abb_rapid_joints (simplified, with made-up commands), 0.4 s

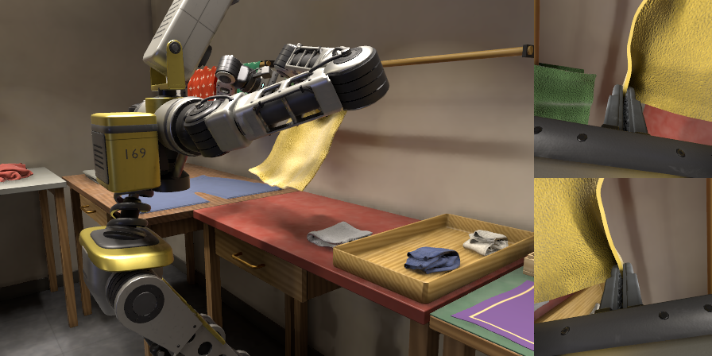R joints 120 59 -87 137 64 -73 -14, 440 -147 1115, 86 21 -45, 46 2 89, 3. L joints 86 23 -53 132 41 -115 -16, 431 58 1116, 88 -14 -46, -46 -2 -89, 3. Torso joints 320. Base. Camera -314 -994 1130, 52 83 -18, 84 -54 -2
T_ROB_R: MoveAbsJ [120.4,59.4,-87.2,136.9,63.5,-73.1,-13.6], v10, fine, tool0;
T_ROB_R: g_MoveTo 2.7;
T_ROB_L: MoveAbsJ [86.0,22.7,-52.8,131.6,41.4,-114.7,-15.6], v10, fine, tool0;
T_ROB_L: g_MoveTo 3.4;
Set_torso [320.4];
Set_base [0.0,0.0,0.0];

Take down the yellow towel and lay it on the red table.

T_ROB_R: MoveAbsJ [122.2,48.8,-88.1,123.4,80.7,-76.3,-17.5], v150, fine, tool0;
T_ROB_R: g_MoveTo 0.2;
T_ROB_L: MoveAbsJ [92.5,32.5,-54.1,123.8,64.0,-107.4,-14.3], v100, fine, tool0;
T_ROB_L: g_MoveTo 5.6;
Set_torso [318.4];
